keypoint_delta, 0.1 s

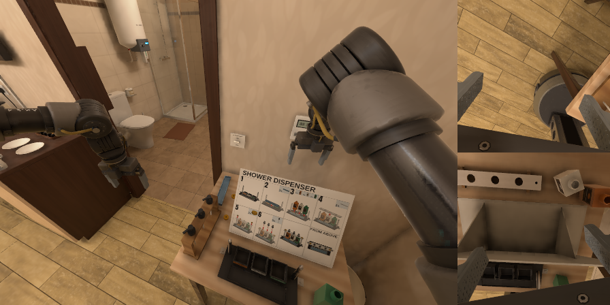R 299 400 462, 0 100 0, 100 0 -5, 110. L -376 470 404, 0 100 1, 100 0 -5, 110. Base. Head 3 38. Camera 1524, 0 61 79, 100 0 0

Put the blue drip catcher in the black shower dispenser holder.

R505502503500500499500501499 L504500504500501498500500498 B511500456
